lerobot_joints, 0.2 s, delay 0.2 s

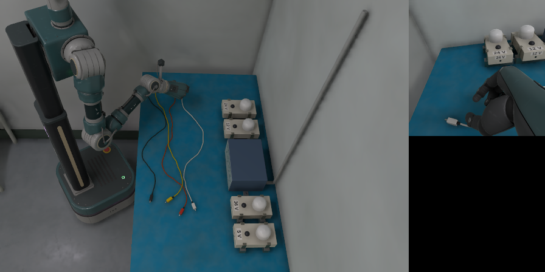R joints -12 12 -12 121 -14 -57 85, 489 -133 861, 52 44 -73, 65 -76 1, 11, tips 15 29 124, 15 65 126, 6 44 75, -10 40 67, -22 39 60. Torso joints 748. Base. Camera -192 -1138 2224, 37 43 -82, 83 -55 9
{"j1.pos": -11.8, "j2.pos": 12.3, "j3.pos": -11.8, "j4.pos": 121.3, "j5.pos": -14.1, "j6.pos": -57.0, "j7.pos": 85.1, "grip.pos": 11, "thumb_x.pos": 14.9, "thumb_y.pos": 28.7, "thumb_z.pos": 124.3, "index_x.pos": 15.0, "index_y.pos": 64.7, "index_z.pos": 125.7, "middle_x.pos": 6.2, "middle_y.pos": 43.8, "middle_z.pos": 74.6, "ring_x.pos": -9.7, "ring_y.pos": 40.3, "ring_z.pos": 66.6, "little_x.pos": -21.6, "little_y.pos": 39.1, "little_z.pos": 60.1, "t1.pos": 748.3, "forward.pos": 0.0, "left.pos": 0.0, "turn_left.pos": 0.0}

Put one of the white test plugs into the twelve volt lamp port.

{"j1.pos": -9.9, "j2.pos": 12.5, "j3.pos": -16.5, "j4.pos": 116.8, "j5.pos": -18.6, "j6.pos": -55.4, "j7.pos": 90.7, "grip.pos": 11, "thumb_x.pos": 14.3, "thumb_y.pos": 28.4, "thumb_z.pos": 124.9, "index_x.pos": 14.8, "index_y.pos": 65.2, "index_z.pos": 125.8, "middle_x.pos": 6.1, "middle_y.pos": 43.6, "middle_z.pos": 74.6, "ring_x.pos": -9.7, "ring_y.pos": 40.3, "ring_z.pos": 66.7, "little_x.pos": -21.4, "little_y.pos": 39.1, "little_z.pos": 60.2, "t1.pos": 749.2, "forward.pos": 0.0, "left.pos": 0.0, "turn_left.pos": 0.0}
